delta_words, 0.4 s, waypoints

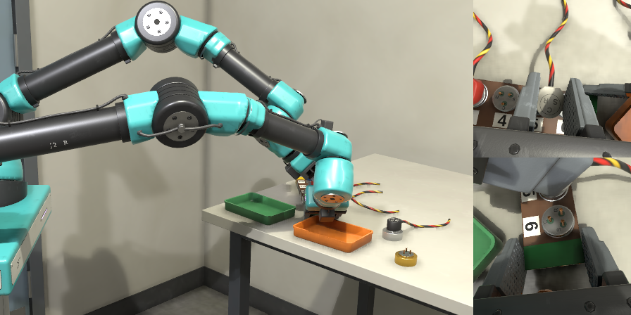R 216 583 1620, -1 63 78, 100 -1 2, 60. L 230 530 1686, 73 68 2, 3 0 -100, 27. Camera 609, 1 27 96, 100 -2 0

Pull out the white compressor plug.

R up 1 tipaway 0 close 10 L left 1 down 12 away 11 close 27
